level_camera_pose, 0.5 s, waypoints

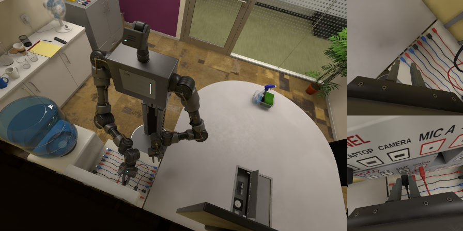R -188 1145 183, -21 78 -58, -94 -1 33, 19. L 0 1226 348, 5 91 -42, -97 -5 -24, 29. Base. Camera 2128, 9 85 52, 99 -11 0
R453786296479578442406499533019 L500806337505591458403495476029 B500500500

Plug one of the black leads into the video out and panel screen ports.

R451786291479578442406499533000
